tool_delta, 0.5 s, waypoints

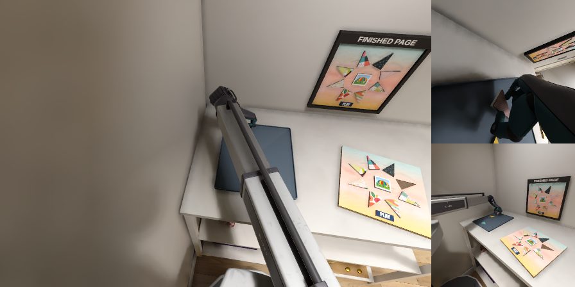R 147 741 662, 17 92 -35, 90 0 43, 10, tips 18 26 104, 17 69 105, 7 33 79, -8 29 72, -16 30 62. Base. Camera 770, 0 78 62, 100 0 0

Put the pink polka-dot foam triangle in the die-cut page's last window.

R487509492498506498490t500505498i501496499m500498494r500498494l500501496 B500500500
